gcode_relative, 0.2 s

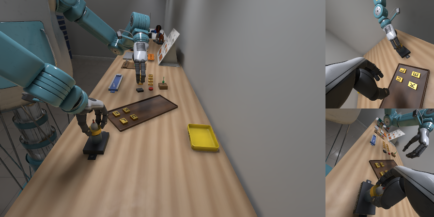R 425 -7 75, 0 0 -100, -11 99 0, 30, tips 15 24 124, 22 69 125, 4 69 125. L 429 243 171, 0 0 -100, -66 75 0, 33, tips 15 -22 125, 21 -70 125, 4 -71 125. Base. Camera 776 -279 423, -33 78 -53, 89 45 9

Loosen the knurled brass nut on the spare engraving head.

T1 G91 G1 X-0.8 Y0.2 Z0.1 A-0.2 B0.0 C22.9 S15.4
T1 M100 (index) 0.5 1.1 1.1
T1 M100 (middle) -0.1 1.3 -0.1
T2 G91 G1 X0.0 Y0.0 Z0.0 A0.0 B0.0 C0.0 S33.0
